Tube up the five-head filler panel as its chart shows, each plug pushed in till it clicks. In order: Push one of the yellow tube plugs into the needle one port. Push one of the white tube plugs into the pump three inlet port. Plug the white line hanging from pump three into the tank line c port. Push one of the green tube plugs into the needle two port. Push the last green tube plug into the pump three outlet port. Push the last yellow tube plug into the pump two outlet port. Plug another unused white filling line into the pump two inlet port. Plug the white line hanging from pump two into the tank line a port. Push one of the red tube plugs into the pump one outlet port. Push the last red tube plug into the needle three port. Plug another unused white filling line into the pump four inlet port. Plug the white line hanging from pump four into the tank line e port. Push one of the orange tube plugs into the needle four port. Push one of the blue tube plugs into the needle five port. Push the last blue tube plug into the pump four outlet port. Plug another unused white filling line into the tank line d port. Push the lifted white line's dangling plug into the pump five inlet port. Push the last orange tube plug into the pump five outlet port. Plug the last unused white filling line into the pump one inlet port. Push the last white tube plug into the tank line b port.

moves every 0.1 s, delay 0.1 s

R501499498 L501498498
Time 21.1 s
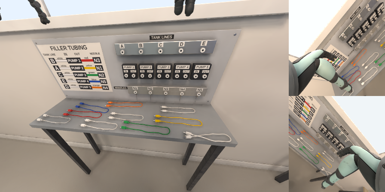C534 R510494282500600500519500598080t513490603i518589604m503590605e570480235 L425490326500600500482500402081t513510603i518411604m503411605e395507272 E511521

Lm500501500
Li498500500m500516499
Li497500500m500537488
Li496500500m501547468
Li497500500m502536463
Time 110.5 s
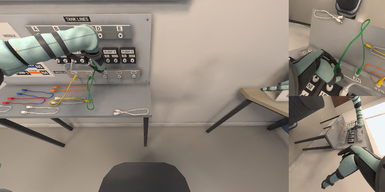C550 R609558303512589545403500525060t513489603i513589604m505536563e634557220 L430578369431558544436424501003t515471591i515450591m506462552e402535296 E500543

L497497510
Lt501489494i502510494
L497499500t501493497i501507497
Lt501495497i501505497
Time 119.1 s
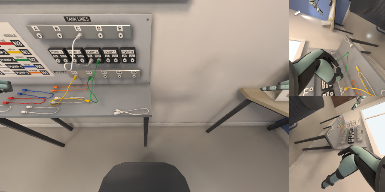C550 R610557303512589545403500525060t513489603i513589604m505536563e635557221 L388557302488588545404500474000t515470590i516452592m506463562e374524207 E500543

hold
L501498499
hold
L500499499
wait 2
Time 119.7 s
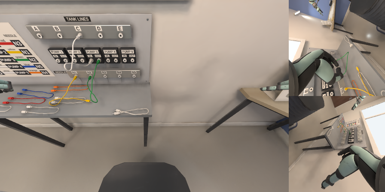C550 R610557303512589545403500525060t513489603i513589604m505536563e635557221 L389557302488588545404500474000t515470590i516452592m506463562e374524207 E500543

B500501500
B500505500
B500511500
B500516500
B500522500
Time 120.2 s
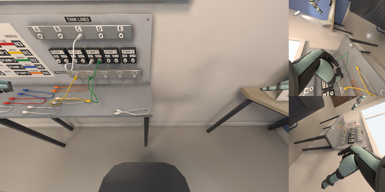C550 R609558303511589545403500525060t513489603i513589604m505536563e632557221 L388556302487588545404500473000t515470590i516452592m506463562e372524207 E500543

B500527500
B500532500
B500538500
B500542500
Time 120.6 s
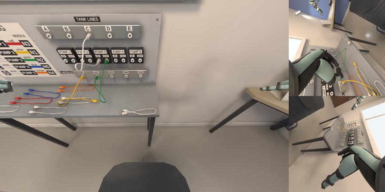C550 R609557303512589545403500525060t513489603i513589604m505536563e632557221 L388557302487588545404500473000t515470590i516452592m506463562e371524207 E500543

B501546500
B501551500
B500555500
B500559500
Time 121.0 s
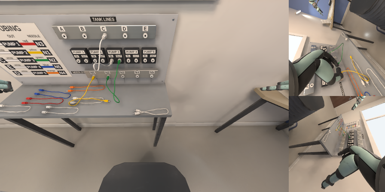C550 R609558303512589545403500525060t513489603i513589604m505536563e631557221 L388557302487588545404500473000t515470590i516452592m506463562e370524207 E500543

B500562501
B500564501
B501567500
B501570500
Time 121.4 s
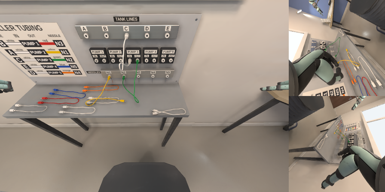C550 R609557303512588545403500525060t513489603i513589604m505536563e631557221 L389557302487588545404500474000t515470590i516452592m506463562e370524207 E500543

B500571500
B500572500
B500573500
B500573500
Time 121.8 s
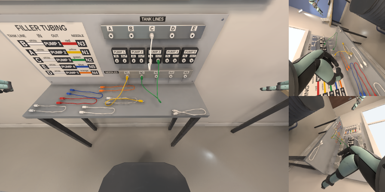C550 R610557303512589545403500525060t513489603i513589604m505536563e631557221 L389557302488588545404500474000t515470590i516452592m506463562e370524207 E500543

B501573500
B501573500
B500572500
B500570500
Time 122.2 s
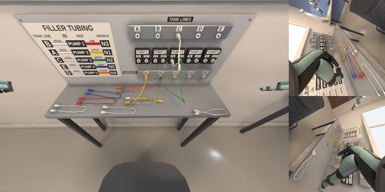C550 R609557303512589545403500525060t513489603i513589604m505536563e631557221 L389557302487588545404500474000t515470590i516452592m506463562e370524207 E500543

B501568500
B501567500
B500564501
B500561501
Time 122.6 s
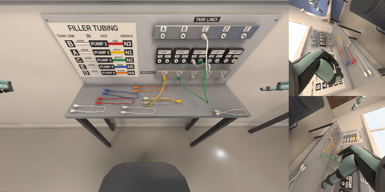C550 R610557303512588545403500525060t513489603i513589604m505536563e632557221 L389557302488588545404500474000t515470590i516452592m506463562e371524207 E500543

B500558500
B500554500
B500550500
B500546500
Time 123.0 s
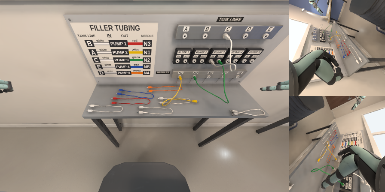C550 R610557303512588545403500525060t513489603i513589604m505536563e633557221 L389557302488588545404500474000t515470590i516452592m506463562e372524207 E500543

B501541500
B501536500
B500531500
B500526500
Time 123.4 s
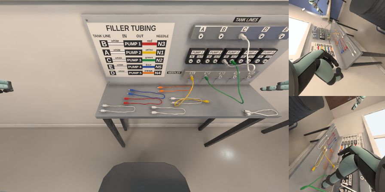C550 R610557303512588545403500525060t513489603i513589604m505536563e634557221 L389557302488588545404500474000t515470590i516452592m506463562e373524207 E500543

B500521500
B500515500
B500509500
hold
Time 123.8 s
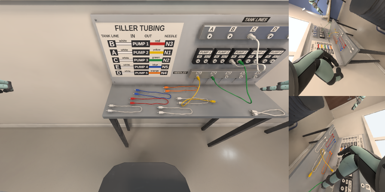C550 R610557303512588545403500525060t513489603i513589604m505536563e635557221 L389557302488588545404500474000t515470590i516452592m506463562e375524207 E500543

hold
hold
hold
hold
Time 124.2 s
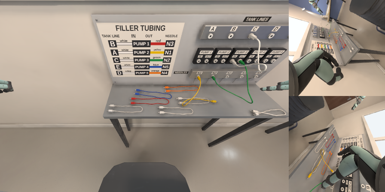C550 R609558303512589545403500525060t513489603i513589604m505536563e634557221 L389557302487588545404500474000t515470590i516452592m506463562e374524207 E500543

hold
R500514505501506499500t500505501i500496501
R502530511501513499500t500509500i500491499
R504540515501519499500t500511496i500488495
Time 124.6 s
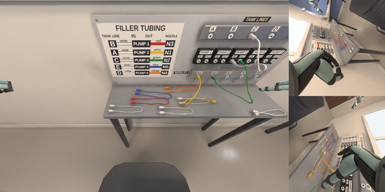C550 R610562305515588545405501532056t513492604i513586605m505536563e635561220 L389557302488588545404500474000t515470590i516452592m506463562e374524207 E500543

R504544517502524498500t500513489i500486487
R503543517502526497500t500512487i500489488
R502540516502527497500t500511490i500490492
R502538516502528497500t501511495i501490497e499508504
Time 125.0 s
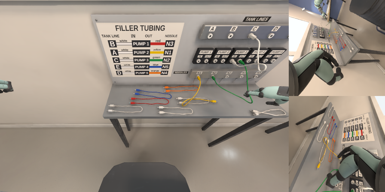C550 R612581312533587537422503563031t513508594i513569593m505536563e633568218 L389557302487588545404500473000t515470590i516452592m506463562e374524207 E500543

R502536517502527497500t501510498i501489499e500506513
R502534519501527496500t501512499i501488500e502501522
R502533521501527496500i502488501e501502531
R503531526501527497500i501495500e497510542
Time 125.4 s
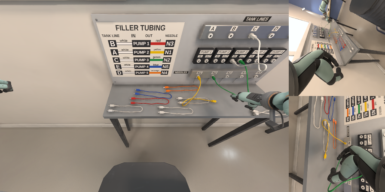C550 R614598320549585520455505589012t514521590i514556592m505536563e633569228 L389557302487588545404500473000t515470590i516452592m506463562e374524207 E500543

R503527532501528497500t501504500i501495500e491522551
R502519540500528497500t500505500e482531561
R500513547500526497500t500498500i500497499m500501499
R498517544500521497500t500504497i501490495m501500498
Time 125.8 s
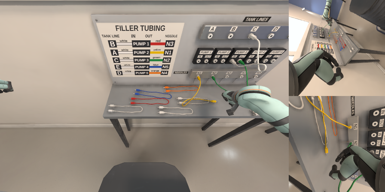C550 R615609335557582497495507600003t515527590i516550592m505536563e626581253 L389557302487588545404500473000t515470590i516452592m506463562e374524207 E500543

R498522535500515497500t500497500i499506500m501500500
R499524520t500496501i499510501m500500501
R500522507501502499500
R501515500
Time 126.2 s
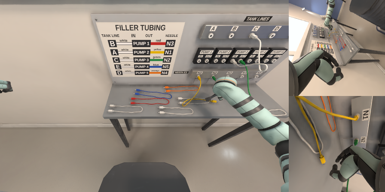C550 R615619347558580486514508599008t514525590i515554591m505536562e618588263 L389557301488588545404500473000t515470590i516452592m506463562e375524206 E500543

R500508499t500498500
hold
hold
R501499499
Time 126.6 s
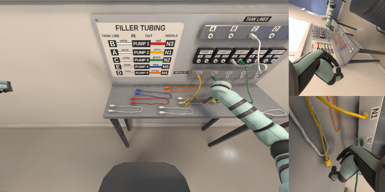C550 R614623348558580486514507599012t514522590i515557592m505536563e617589264 L389557302488588545404500474000t515470590i516452592m506463562e374524206 E500543

hold
R500500499
R500506499501499502500
R499513499501498503500
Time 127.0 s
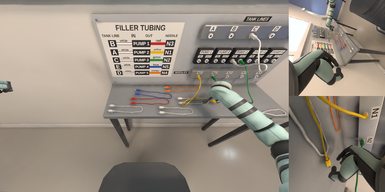C550 R614623348557581486513507599012t514522590i515557592m505536563e617589263 L389557302488588545404500474000t515470590i516452592m506463562e374524206 E500543

R500514499
R500512499
R500508499
R500505499
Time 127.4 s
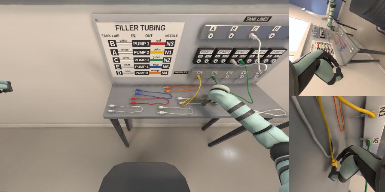C550 R614630348556582488512507599012t514522590i515557592m505536563e616591262 L389557302488588545404500474000t515470590i516452592m506463562e374524206 E500543

R500502499
hold
Rt500503500i500497500
Rt500505500i500495500
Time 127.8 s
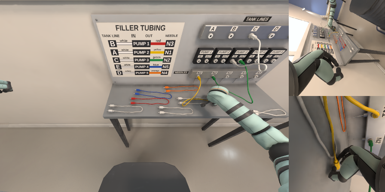C550 R614631348556582488512507599012t514522590i514557591m505536563e616591262 L389557302488588545404500474000t515470590i516452592m506463562e374524206 E500543

hold
Ri500495500
Ri500496500
Rt500497500i500500501
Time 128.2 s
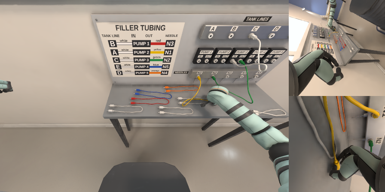C550 R614631348556582488512507599005t514526591i515552591m505536563e616591262 L389557302488588545404500474000t515470590i516452592m506463562e374524206 E500543

Rt501502498i501496498m500500499
Rt501508496i502492496m500500497
Rt501512494i502489493
Rt501508496i501493496m500500497
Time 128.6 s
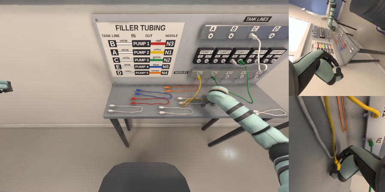C550 R614631348556582488512507599002t515528589i516549590m505536560e616591262 L389557302488588545404500474000t515470590i516452592m506463562e374524206 E500543

Rt500505499i500495499m500500497
Rt500502500i500496500
Ri501496499m500500497
Rt500503499
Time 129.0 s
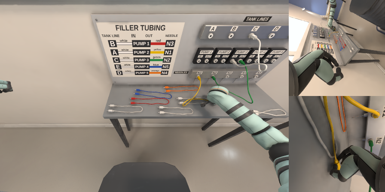C550 R614631348556582488512507599003t515527590i515549591m505536557e616591262 L389557302488588545404500474000t515470590i516452592m506463562e374524206 E500543

Rt500506498i501494498m500500497
R501500499
hold
R502500499t501507497i501493497m500501498
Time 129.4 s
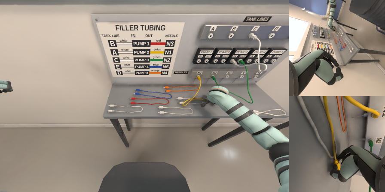C550 R614631348556582488512507599003t514527590i515549591m505536554e617591262 L389557302488588545404500474000t515470590i516452592m506463562e374524206 E500543

Rt501509496i501492496
Rt502510496i502491496
R501500499t502511495i502490495
R500495499t502513494i503488494
R499486498i502488493
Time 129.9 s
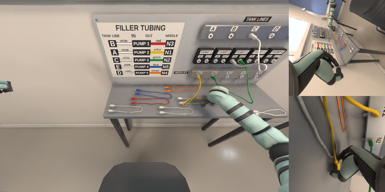C550 R614630348556582488512507599003t515528590i515549591m505537553e617591262 L389557302488588545404500474000t515470590i516452592m506463562e374524206 E500543

R498475497498496501500t501511495i502489494
R497466495494490502500t500507497i501493496
R497463496491484501500t500506498i501494497
R498467497488480501500t501508497i502492496
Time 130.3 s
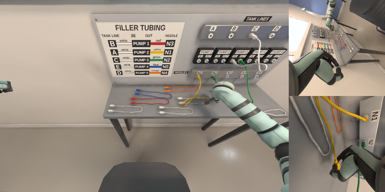C550 R613619346556582489501513599003t515528590i515549592m505537553e620584262 L389557301488588545404500474000t515470590i516452592m506463562e374524206 E500543

R499471498486478501500t501509496i502491495
R500473500486477499500t501511495i502490494
R500475500486477498500t501512494i501489493
R501476500486478497500t502513493i502488492
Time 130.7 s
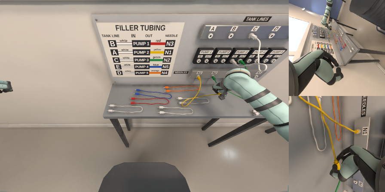C550 R613607346560579492469532590003t515528590i516549592m505537553e623575264 L389557302488588545404500474000t515470590i516452592m506463562e374524206 E500543

R501477500487478496500t502513494
R502478501488478495500t501509497i500491495
R502479502488477493500t501507497i502492496
R503479502489477492500t500505498i501494497
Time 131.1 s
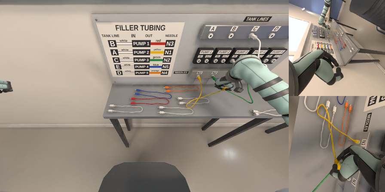C550 R614598347568574499445551566003t515528590i515549592m505537553e623568269 L389557302488588545404500474000t515470590i516452592m506463562e374524206 E500543

R504479503490478491500
R504479504490478490500
R504478506491478489500
R505479508493478488500
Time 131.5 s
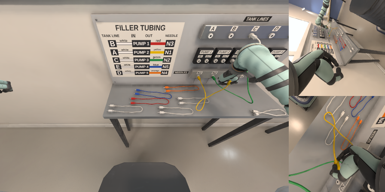C550 R615589350576564514436568536003t515527590i515549592m505537553e621563274 L389557301488588545404500473000t515470590i516452592m506463562e374524206 E500543

R505480512494478487500
R504481517495478487500
R503483523497480488500t500507497i501493496
R503486530499482489500t501508497i502492496
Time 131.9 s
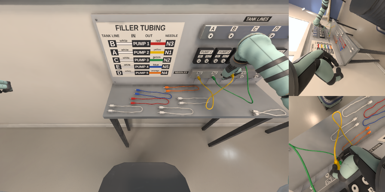C550 R617580358578552535443582508003t515527590i515549592m505537553e617561280 L389557301488588545404500473000t515470590i516452592m506463562e374524206 E500543

R502491531499487492500t501509496i502491495
R500495526500495496500t501511495i502490494
R500497518t501512495i502488493
R500498510t501513494i502487492
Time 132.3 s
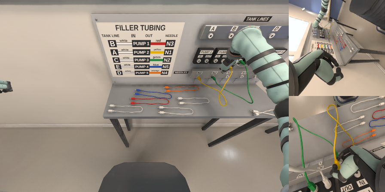C550 R618577370577545545450586499003t515528590i515549592m505537553e609560288 L389557301488588545404500473000t515470590i516452592m506463562e374524206 E500543

R500499504
Rt501509496i502491494
Rt500505498i500494496
hold
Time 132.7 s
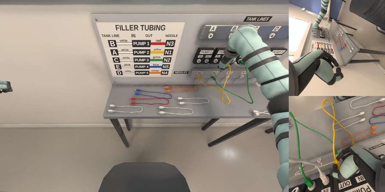C550 R618577373577545545450587499002t515528590i516549592m505537553e608560289 L389557301488588545404500473000t515470590i516452592m506463562e374524206 E500543

hold
hold
hold
hold
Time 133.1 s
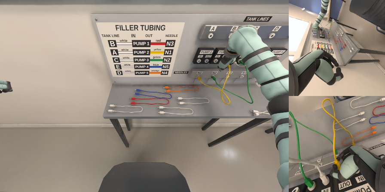C550 R618577373577545545450587500003t515528590i515549591m505537553e608560289 L389557301488588545404500474000t515470590i516452592m506463562e374524206 E500543

hold
hold
hold
hold
